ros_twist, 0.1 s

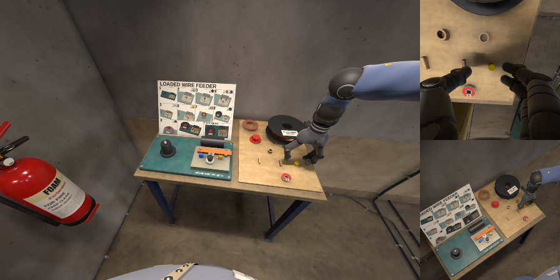R 632 -331 52, -1 1 -100, 1 -100 -1, 63, tips 0 -50 176, 15 35 178, -15 35 178. Camera 136 5 614, 70 11 -71, 15 -99 -1

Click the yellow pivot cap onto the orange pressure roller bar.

twist: {linear: {x: -0.005, y: 0.000, z: -0.003}, angular: {x: 0.00, y: 0.00, z: 0.00}}
gripper: {position: 0.042}
thumb: {thumb_x: 0.000, thumb_y: 0.031, thumb_z: 0.000}
index: {index_x: 0.000, index_y: -0.027, index_z: 0.000}
middle: {middle_x: 0.000, middle_y: -0.027, middle_z: 0.000}
